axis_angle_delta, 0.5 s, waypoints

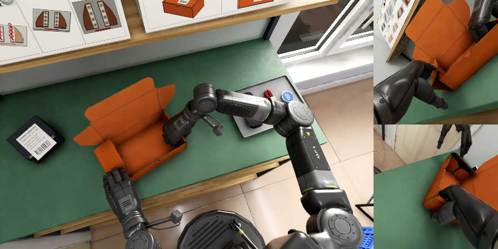R 528 -96 867, 2 -3 -100, 7 100 -3, 18, tips 15 30 124, 21 62 125, 4 65 125, -13 66 122, -28 68 109. L 488 142 931, 48 5 -88, -86 21 -46, 96, tips 15 9 124, 21 -103 125, 4 -103 125, -13 -103 121, -28 -101 104. Base. Camera 308 65 1652, 29 -26 -92, -61 -79 3

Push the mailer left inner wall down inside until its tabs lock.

right position: 0.0 -0.3 -1.3; rotation: -0.95 0.31 0.08 1.0; gripper: 2.4; thumb: 0.0 0.0 0.0; index: 0.0 0.9 0.3; middle: 0.0 0.3 0.1; ring: 0.0 0.0 0.0; little: 0.0 0.0 0.0
left position: 1.5 1.5 0.2; rotation: -0.06 0.04 -1.00 22.9; gripper: 6.0; thumb: 0.1 -2.8 0.2; index: 0.0 1.5 0.3; middle: 0.0 0.5 0.0; ring: 0.0 0.5 0.0; little: 0.0 0.3 0.1
base: 0.0 0.0 0.0
